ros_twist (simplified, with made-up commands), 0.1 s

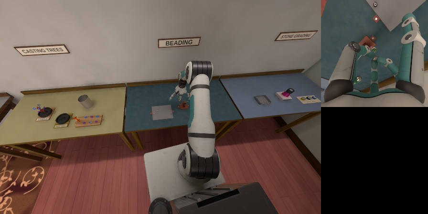R 661 -184 959, 0 0 -100, 96 -28 0, 9, tips 0 -11 132, 92 -30 145, 8 11 132, -8 10 132, -89 -29 145. Camera 14 167 1799, 56 -14 -81, -24 -97 0

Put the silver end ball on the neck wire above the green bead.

twist: {linear: {x: 0.009, y: -0.017, z: -0.007}, angular: {x: 0.00, y: 0.00, z: 0.00}}
gripper: {position: 0.000}
thumb: {thumb_x: 0.000, thumb_y: 0.000, thumb_z: 0.000}
index: {index_x: 0.000, index_y: 0.000, index_z: 0.000}
middle: {middle_x: 0.000, middle_y: 0.000, middle_z: 0.000}
ring: {ring_x: 0.000, ring_y: 0.000, ring_z: 0.000}
little: {little_x: 0.000, little_y: 0.000, little_z: 0.000}
